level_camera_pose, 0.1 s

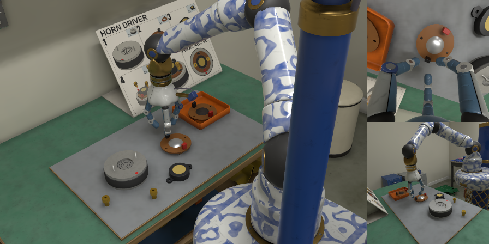R -94 768 1045, 0 100 0, -75 0 -66, 40, tips 0 -28 147, 24 14 146, -24 14 147. Base. Camera 834, -3 59 81, 100 5 0
R476692511500600500425500434040t500500500i500500500m500500500 B500500500

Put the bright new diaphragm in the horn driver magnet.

R477693512500600500425500434033t500505500i496498500m504497500
